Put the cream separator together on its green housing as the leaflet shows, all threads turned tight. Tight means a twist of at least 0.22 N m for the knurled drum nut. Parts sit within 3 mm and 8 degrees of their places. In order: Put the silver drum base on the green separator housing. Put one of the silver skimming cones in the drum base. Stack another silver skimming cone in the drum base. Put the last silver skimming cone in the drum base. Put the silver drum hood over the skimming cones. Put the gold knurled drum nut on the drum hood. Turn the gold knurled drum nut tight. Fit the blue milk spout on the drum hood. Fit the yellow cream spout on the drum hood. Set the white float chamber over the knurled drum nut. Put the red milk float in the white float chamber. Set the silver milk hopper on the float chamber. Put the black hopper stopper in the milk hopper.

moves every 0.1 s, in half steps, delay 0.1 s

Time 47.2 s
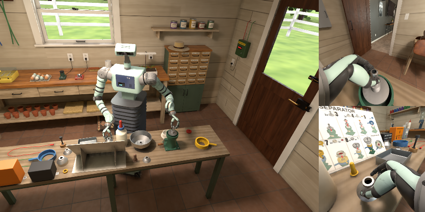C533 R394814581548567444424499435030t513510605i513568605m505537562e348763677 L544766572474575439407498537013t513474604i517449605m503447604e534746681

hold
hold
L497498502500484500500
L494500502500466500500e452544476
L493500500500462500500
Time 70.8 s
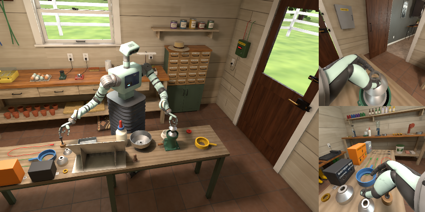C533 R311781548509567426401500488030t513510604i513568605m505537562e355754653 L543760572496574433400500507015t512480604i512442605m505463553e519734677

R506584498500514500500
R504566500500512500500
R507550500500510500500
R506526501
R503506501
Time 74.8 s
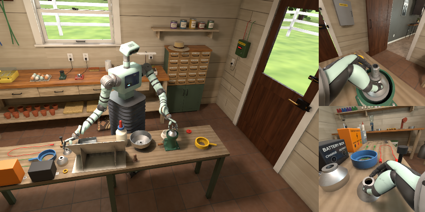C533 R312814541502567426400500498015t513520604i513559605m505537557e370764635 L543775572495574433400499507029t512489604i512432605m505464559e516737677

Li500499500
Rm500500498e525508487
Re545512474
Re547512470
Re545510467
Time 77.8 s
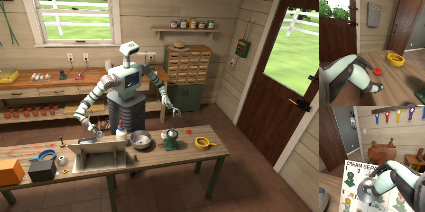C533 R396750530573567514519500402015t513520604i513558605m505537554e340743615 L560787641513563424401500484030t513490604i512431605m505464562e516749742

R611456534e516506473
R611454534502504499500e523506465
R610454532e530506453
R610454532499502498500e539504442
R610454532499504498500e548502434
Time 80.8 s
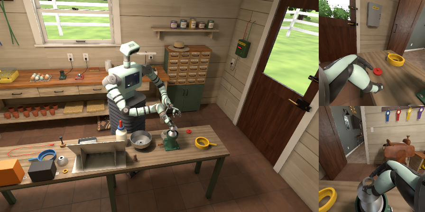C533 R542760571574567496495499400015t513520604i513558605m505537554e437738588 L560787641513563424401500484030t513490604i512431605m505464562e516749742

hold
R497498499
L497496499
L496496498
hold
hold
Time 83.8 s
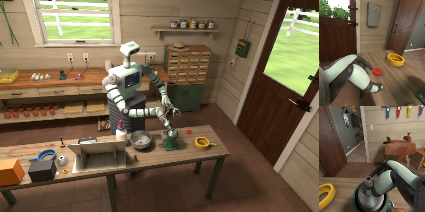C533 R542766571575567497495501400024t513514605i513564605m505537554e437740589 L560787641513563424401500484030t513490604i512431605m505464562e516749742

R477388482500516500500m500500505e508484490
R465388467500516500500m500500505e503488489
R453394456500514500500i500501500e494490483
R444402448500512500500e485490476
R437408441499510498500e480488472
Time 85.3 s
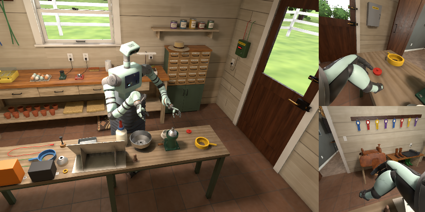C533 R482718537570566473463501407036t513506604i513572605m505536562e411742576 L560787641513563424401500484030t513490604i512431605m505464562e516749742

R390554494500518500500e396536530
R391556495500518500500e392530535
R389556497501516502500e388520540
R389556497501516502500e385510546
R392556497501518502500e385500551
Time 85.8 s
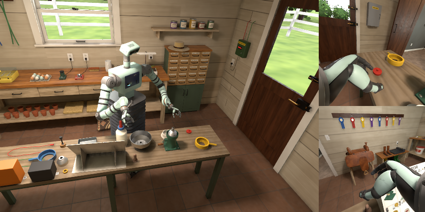C533 R451734535565566463449501414036t513506604i513572605m505536562e381751585 L560787641513563424401500484030t513490604i512431605m505464562e516749742

R392556497500518500500e387488557
R391554495498518501500e393482563
R392552494499518503500e402476566
R392550494501518502500e412470567
R390548494500518500500e422466568
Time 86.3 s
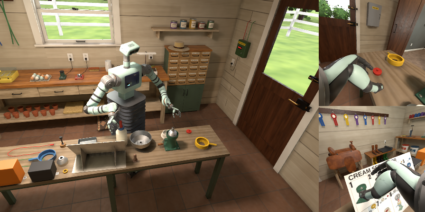C533 R421749534557567452436500423036t513506604i513572605m505536562e351747601 L560787641513563424401500484030t513490604i512431605m505464562e516749742

R389546492500518500500e446484579
R389542489500520500500e462492578
R389538489498520501500
R388536488498520501500
R387534486501522502500e472474541
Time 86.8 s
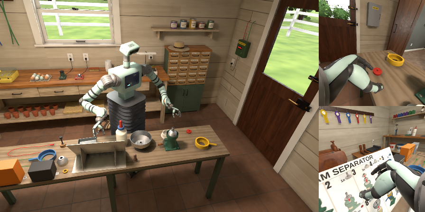C533 R389762531548566443423501436036t513506604i513572605m505536562e335741621 L560787641513563424401500484030t513490604i512431605m505464562e516749742

R386532484501522502500e477476531
R387528481500522500500e490490532
R387526481500524500500e503508531
R385526483498524501500e504506521
R387526481498524501500e498498508
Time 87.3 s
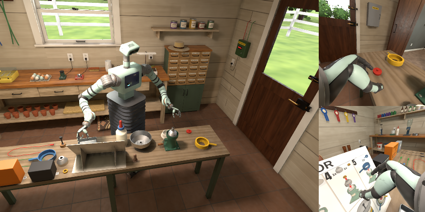C533 R357771526535567435412501453036t513506604i513572605m505536562e330736631 L560787641513563424401500484030t513490604i512431605m505464562e516749742

R388526480501524502500
R391532481501522502500
R397538482500522500500e505506482
R407540483500522500500e508510476
R424544484498520501500e516518473
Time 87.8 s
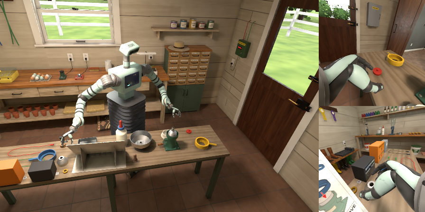C533 R326781520521567429404501472036t513506604i513572605m505536562e330736630 L560787641513563424401500484030t513490604i512431605m505464562e516749742

R443548489499516503500
R465548494501512502500
R483544496500510500500
R494524499500506500500
R502506499
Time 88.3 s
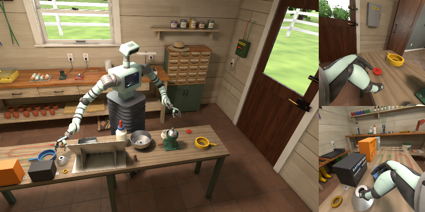C533 R313794518513566426401501484036t513506604i513572605m505536562e335741624 L560787641513563424401500484030t513490604i512431605m505464562e516749742

R503498501
hold
R502498499
R504510488
R508522479
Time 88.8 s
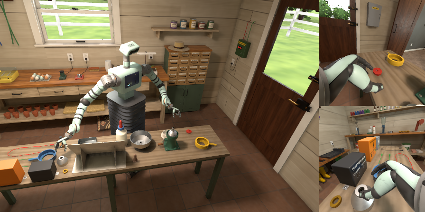C533 R313795518512567426401500484036t513506604i513572605m505536562e336742623 L560787641513563424401500484030t513490604i512431605m505464562e516749742

R509530477501502502500
R506530480
R505526485
R504524491e513504475
R503520493e511504479
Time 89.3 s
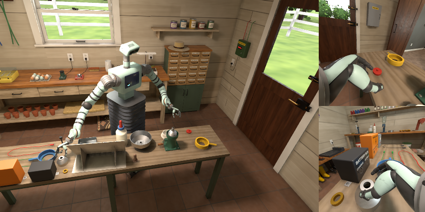C533 R315804512511567427401500485036t513506604i513572605m505536562e343746614 L560787641513563424401500484030t513490604i512431605m505464562e516749742

R503516493
hold
hold
hold
Rt500506500i500494500
Rt500511500i500488500
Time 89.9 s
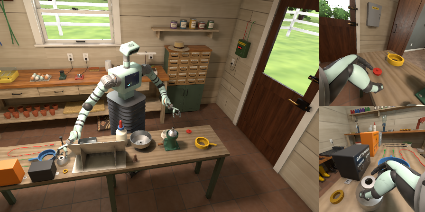C533 R315807511511567427401500485035t513506604i513572605m505536562e345747612 L560787641513563424401500484030t513490604i512431605m505464562e516749742

Rt500512500i500488500
Rt500502500i500498500
R501498502t500504499i501495499m500500499
Rt500510498i501490498m500500497
R500496500t500512498i501488498e511510503
Rt500514498i501486498m500500497e532526506
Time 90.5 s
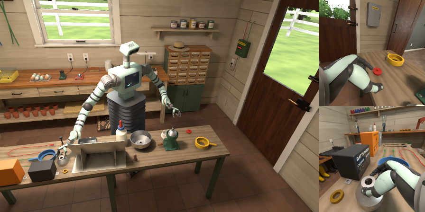C533 R315807511511567427401500485022t513515604i513563605m505537560e345747612 L560787641513563424401500484030t513490604i512431605m505464562e516749742

Rm500500497e548536505
Re555538501
Rt502514497m500500497e558534494
Re559530489
Re560524483
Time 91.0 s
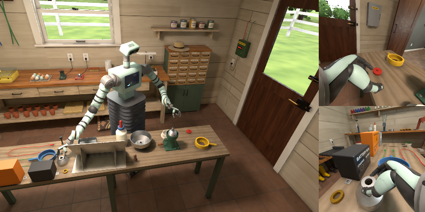C533 R315806511511567427401500485021t512516604i512562605m505537556e357755612 L560787641513563424401500484030t513490604i512431605m505464562e516749742

Ri502486497m500500498e557520478
R500482500500498500500e544512487
R501448502500494500500
R500412504498488501500t501513498m500501499
R501386509498476501500
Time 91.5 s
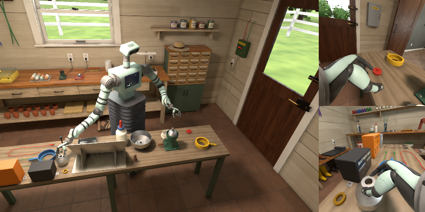C533 R315799511514567427402500481021t513516604i513562605m505537554e367760610 L560787640513563424401500484030t513490604i512431605m505464562e516749742

R505376511500462500500
R512376516500450500500
R517382520500442500500
R521394522502438499500
R530404526501438497500e403406530
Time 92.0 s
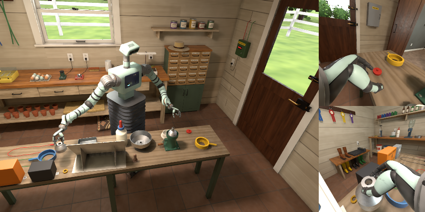C533 R319768515541568439418499443022t512515604i513562605m505538553e344750624 L560787641513563424401500484030t513490604i512431605m505464562e516749742

R549410528499438498500e433422521
R569418530500440500500e454440513
R589432532502446499500e474466507
R606446533501452497500e490486504
R615458532501460497500e495492503
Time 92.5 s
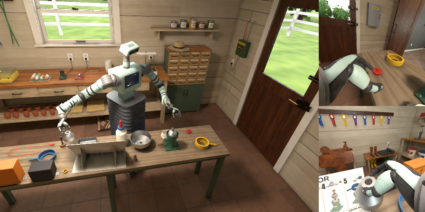C533 R337747523567568468458499409022t512515604i513562605m505538553e327732630 L559787641513563424401500484030t513490604i512431605m505464562e516749742

R616468531502468499500t503514497e497494502
R618480530502474499500
R621484528502478499500
R622486529502478499500
R622486529501478497500
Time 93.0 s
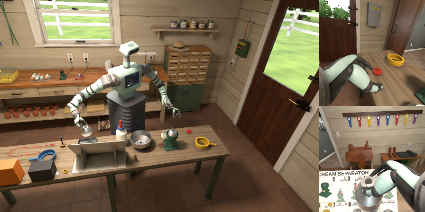C533 R370740532572568487483499402022t514516604i513562605m505538553e327731630 L560787641513563424401500484030t513490604i512431605m505464562e516749742

R621486528501480497500e510512470
R621488528502480499500e514512458
R621488528502480499500e516510450
R621486528502480499500e519510441
R622486529502480499500
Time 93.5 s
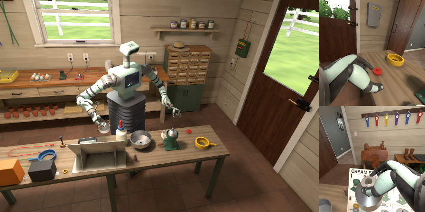C533 R404737539574567501502499400022t514516604i513562605m505538553e330733621 L560787641513563424401500484030t513490604i512431605m505464562e516749742

R621486530500482500500
R620486529500482500500
R620486529502480499500e553510415
R620486529502480499500e566510414
R620486529500484500500t500513498e574508415
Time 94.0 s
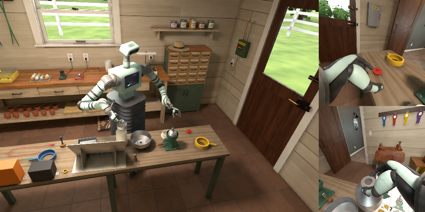C533 R437734547573567515520500402022t514516604i513562605m505538553e340736599 L560787641513563424401500484030t513490604i512431605m505464562e516749742

R620486529500488500500e585506418
R620484529502490499500e597508425
R620482529502494499500e610508435
R619480531e621510448
R617480532500502500500e631510460
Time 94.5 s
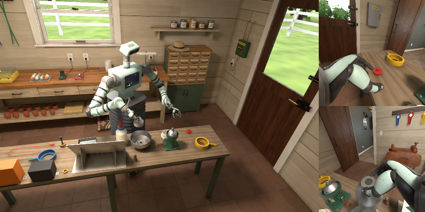C533 R471731554571567522529500404022t513515605i513562605m505538553e365738578 L560787641513563424401500484030t513490604i512431605m505464562e516749742

R617478532500506500500
R617476532500512500500
R619476531500516500500
R619476531500520500500
R617480532499524498500
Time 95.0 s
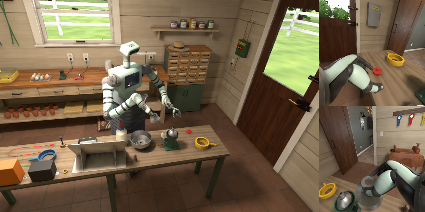C533 R504725562572567515521500402022t513515605i513562605m505538553e403740572 L560787641513563424401500484030t513490604i512431605m505464562e516749742

R617488532499526498500
R613506533500526500500t502514497
R605536531500522500500e589476543
R589562525499518498500e560482535
R560584517e530498529
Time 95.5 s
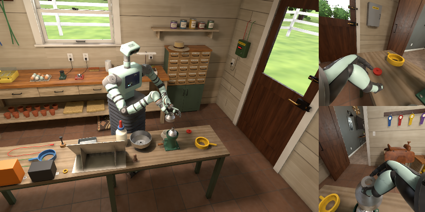C533 R535729570573568500499500400022t513516604i513562605m505538553e436735582 L560787641513563424401500484030t513490604i512431605m505464562e516749742

R531596509499504498500e507512519
R511592503e494516509
R500580500e489516505
R497566499e489514505
R496546500
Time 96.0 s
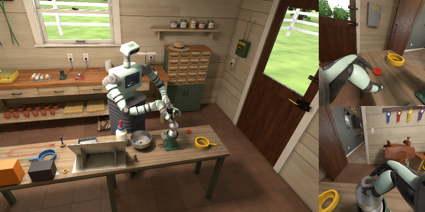C533 R543752571574567497496500400022t513516604i513562605m505538553e439737587 L560787641513563424401500484030t513490604i512431605m505464562e516749742

R496520500
hold
hold
hold
hold
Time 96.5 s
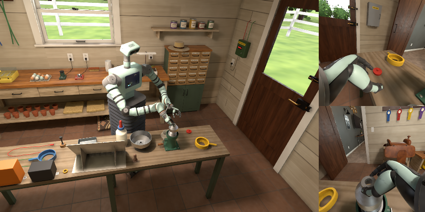C533 R543757571574567497496500400022t513516604i513562605m505538553e438738588 L560787641513563424401500484030t513490604i512431605m505464562e516749742

R496498500
R494498499
hold
hold
R496504500498500501500
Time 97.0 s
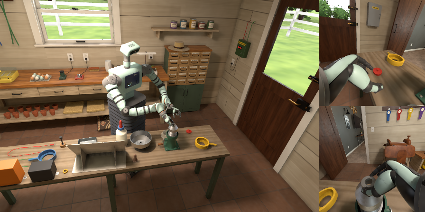C533 R542757571574567497496500400022t513516604i513562605m505538553e437738588 L560787641513563424401500484030t513490604i512431605m505464562e516749742

R494514499498500504500
R497520499
R497522499
R496522500
R497520502
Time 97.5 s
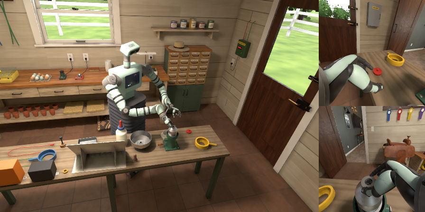C533 R542763571573569496496499400022t513516604i513562605m505538553e437739589 L560787641513563424401500484030t513490604i512431605m505464562e516749742

R496518500
R496516500t502513498
R497514499
R497512499e503496498
R496508500
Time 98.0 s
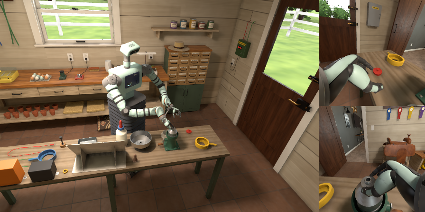C533 R542769571573569496496499400022t514515605i513562605m505538553e437740589 L560787641513563424401500484030t513490604i512431605m505464562e516749742

hold
R497498499
hold
hold
Rt501510498i501490498 L481496533503494501500t500502500i500498500
Rt500503500i500497500 L463496568504490502500e446514553
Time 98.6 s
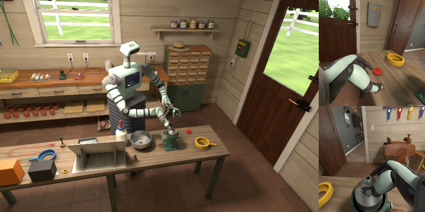C533 R542770571573569496496499400022t514515605i513562605m505538553e437740589 L560787642513563424401500483030t513490604i512431605m505464562e516749742

R497494502t500499500i500501500 L450498590504486502500e429512568
Rt500499500i500501500 L444498602506482501500
Rt500498500i500502500 L441496606506482501500e407502573
R497492499t500498500i500502500 L444496606506482501500e404494572
R497464499t500495500i500506500m500500501 L445498601506482501500e403486563
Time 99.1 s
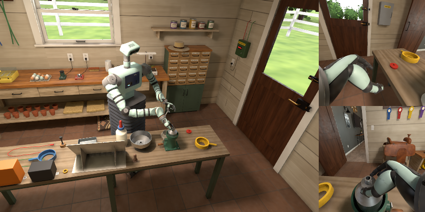C533 R542769571573569496496499400026t514513605i513565606m505538553e437740589 L545787672523568430405499467032t513491604i512430605m505464562e491750765

R496430498t499493500i500508500m500499505 L448498594506482501500e402480555
R492406495499500498500m500500505 L453498584504484500500
R485392488m500500505e501482478 L459498573504488500500e425474538
R470396471501498497500m500500505e487484468 L467498561504490500500e429480526
R453412456501498494500e468490461 L475498547503492501500
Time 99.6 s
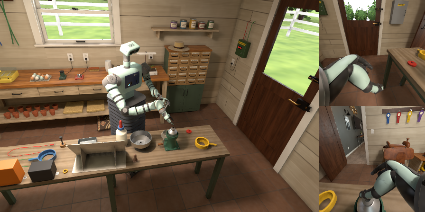C533 R540747569573568496496499400036t513506605i513572606m505537559e437737586 L535787692531571436410500456032t513491604i512430605m505464562e473744776

R432442441e445498457 L484496524
R415474436501498497500m500500501e422508455
R399490448501498497500e406518463 L497498499502498499500
R392498467501498497500e396522473
R392498486501498497500e396520485
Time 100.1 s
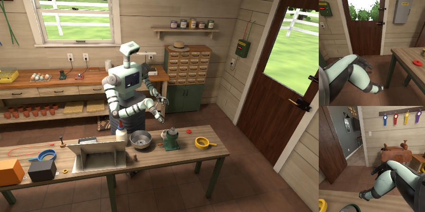C533 R518737555576565498498500400037t513506605i513573606m505537562e420738575 L532787697533572438411500453032t513491604i512430605m505464562e466742779

R396498499501500497500e401516494
R410500507501500497500e415512499
R424500510e426508502
R436500512
R450500510500498500500
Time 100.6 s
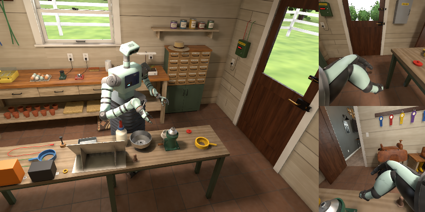C533 R491736556577563499499500400037t513505605i513573606m505537562e391742574 L532787697533572438412500453032t513491604i512430605m505464562e466742779

R471500506
hold
hold
hold
hold
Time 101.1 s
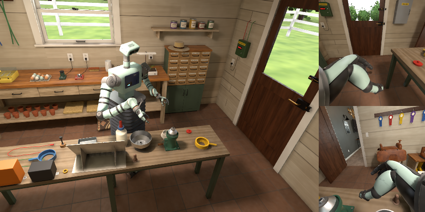C533 R488737557578563500500500400037t513505605i513573606m505537562e387742574 L532787697533572438412500453032t513491604i512430605m505464562e466742779

hold
R500500500
L500498500
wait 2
B500500499
B496497492
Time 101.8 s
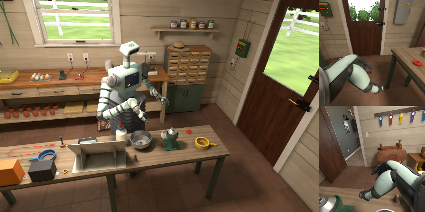C533 R488737557577563500500500400037t513505605i513573606m505537562e387742574 L532787697533572438412500453032t513491604i512430605m505464562e466742778

B488491479
L494496502 B479485465
B472480452
R485494502 B466476441
B462474434
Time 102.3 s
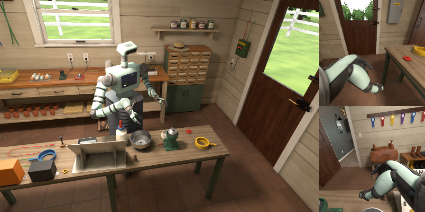C533 R466737552577564492489500401037t513505605i513573606m505537562e366742580 L524787687526572435407500463032t513491604i512430605m505464562e465742776

B460473431
B460472430
B461473433
B465476439
B471480449
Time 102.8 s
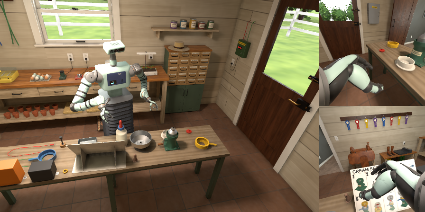C533 R405737552572563472464500407037t513505605i513573606m505537562e317742604 L496787667509572431401501488032t513491604i512430605m505464562e463742767

B478484461
B486490475
B494495489
B499495491
B502489480
